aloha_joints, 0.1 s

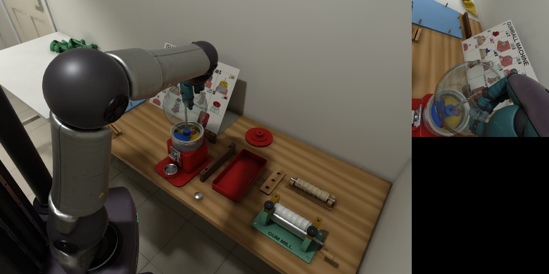R joints 17 19 67 101 13 45 -59, 342 355 316, 3 1 -100, -11 99 1, 0, tips 16 39 124, 24 54 125, 7 54 125, -10 43 56, -22 42 51. Torso joints 685. Base. Camera 264 -356 823, 13 73 -67, 98 -18 0
[0.295, 0.338, 1.178, 1.767, 0.227, 0.794, -1.025, 0.00, 0.016, 0.039, 0.124, 0.024, 0.054, 0.125, 0.007, 0.054, 0.125, -0.010, 0.043, 0.056, -0.022, 0.042, 0.051, 0.685, 0.000, 0.000, 0.000]

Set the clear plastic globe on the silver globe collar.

[0.263, 0.384, 1.150, 1.822, 0.202, 0.706, -1.040, 0.00, 0.018, 0.054, 0.119, 0.022, 0.047, 0.121, 0.006, 0.045, 0.121, -0.011, 0.042, 0.057, -0.021, 0.041, 0.051, 0.686, 0.000, 0.000, 0.000]
